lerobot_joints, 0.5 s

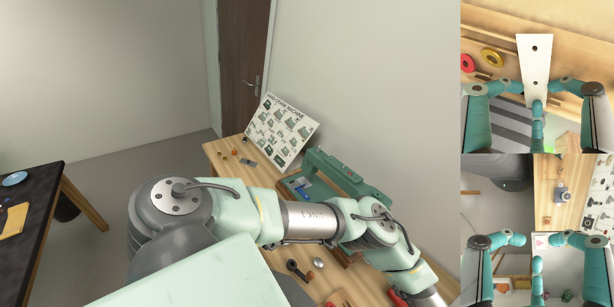R joints 146 73 -122 132 -105 120 -134, 304 -350 397, 0 0 -100, 86 -51 0, 40, tips 0 -28 133, 24 14 133, -24 14 133. L joints 71 -9 -112 73 -120 93 11, 365 -80 16, -21 17 -96, 67 -69 -27, 35, tips 0 26 134, 24 -18 133, -17 -10 129. Torso joints 463. Base. Head 65 41. Camera 62 73 708, 32 69 -65, 90 -43 0
{"right_j1.pos": 146.3, "right_j2.pos": 73.4, "right_j3.pos": -121.6, "right_j4.pos": 132.4, "right_j5.pos": -105.2, "right_j6.pos": 120.2, "right_j7.pos": -134.0, "right_grip.pos": 28, "right_thumb_x.pos": 0.0, "right_thumb_y.pos": -28.2, "right_thumb_z.pos": 132.5, "right_index_x.pos": 24.1, "right_index_y.pos": 14.1, "right_index_z.pos": 132.6, "right_middle_x.pos": -24.5, "right_middle_y.pos": 14.0, "right_middle_z.pos": 132.7, "left_j1.pos": 71.0, "left_j2.pos": -8.8, "left_j3.pos": -112.4, "left_j4.pos": 72.9, "left_j5.pos": -119.5, "left_j6.pos": 92.6, "left_j7.pos": 11.2, "left_grip.pos": 24, "left_thumb_x.pos": 0.0, "left_thumb_y.pos": 26.3, "left_thumb_z.pos": 133.9, "left_index_x.pos": 24.4, "left_index_y.pos": -17.6, "left_index_z.pos": 132.8, "left_middle_x.pos": -16.9, "left_middle_y.pos": -9.7, "left_middle_z.pos": 129.4, "t1.pos": 463.2, "forward.pos": 0.0, "left.pos": 0.0, "turn_left.pos": 0.0, "pan.pos": 64.6, "tilt.pos": 40.8}

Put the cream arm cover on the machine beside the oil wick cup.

{"right_j1.pos": 146.4, "right_j2.pos": 73.4, "right_j3.pos": -121.6, "right_j4.pos": 132.4, "right_j5.pos": -105.2, "right_j6.pos": 120.2, "right_j7.pos": -134.0, "right_grip.pos": 28, "right_thumb_x.pos": 0.0, "right_thumb_y.pos": -28.1, "right_thumb_z.pos": 132.6, "right_index_x.pos": 24.3, "right_index_y.pos": 13.9, "right_index_z.pos": 132.7, "right_middle_x.pos": -24.8, "right_middle_y.pos": 13.9, "right_middle_z.pos": 132.1, "left_j1.pos": 72.6, "left_j2.pos": -8.4, "left_j3.pos": -111.6, "left_j4.pos": 74.7, "left_j5.pos": -118.8, "left_j6.pos": 93.8, "left_j7.pos": 12.1, "left_grip.pos": 13, "left_thumb_x.pos": 0.0, "left_thumb_y.pos": 15.8, "left_thumb_z.pos": 128.4, "left_index_x.pos": 13.9, "left_index_y.pos": -6.6, "left_index_z.pos": 126.3, "left_middle_x.pos": -14.9, "left_middle_y.pos": -8.8, "left_middle_z.pos": 127.4, "t1.pos": 463.2, "forward.pos": 0.0, "left.pos": 0.0, "turn_left.pos": 0.0, "pan.pos": 64.5, "tilt.pos": 40.8}
